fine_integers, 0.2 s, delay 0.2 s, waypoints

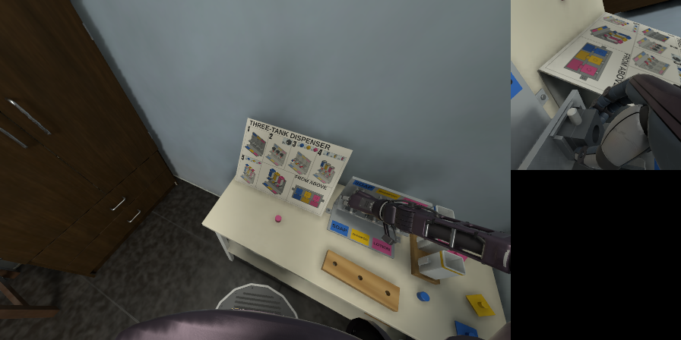R 480 -316 118, 52 -19 -83, 36 93 1, 33, tips 12 16 105, 20 60 105, 6 61 105, -8 36 47, -18 35 43. Base. Head 7 52. Camera 125 5 730, 61 7 -79, 12 -99 0
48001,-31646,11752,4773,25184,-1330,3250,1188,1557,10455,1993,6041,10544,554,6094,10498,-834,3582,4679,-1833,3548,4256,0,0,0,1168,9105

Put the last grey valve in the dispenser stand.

47812,-31551,12778,4770,25185,-1336,5039,1275,771,10447,2048,6972,10547,557,6923,10500,-834,3482,4979,-1833,3448,4556,-27,-29,-2,1168,9105
